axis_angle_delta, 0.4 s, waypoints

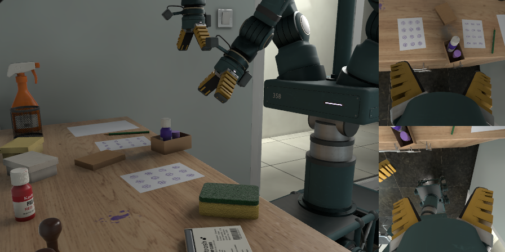R 464 -205 253, 0 0 -100, 0 -100 0, 87. L 556 -5 143, 60 -20 -77, -31 -95 0, 87. Camera 1072 672 268, -54 -81 -23, -83 56 -2

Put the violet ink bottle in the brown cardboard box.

right position: 0.0 0.0 0.0
left position: -1.6 1.8 0.6; rotation: 0.25 0.57 -0.78 0.5; gripper: 8.7
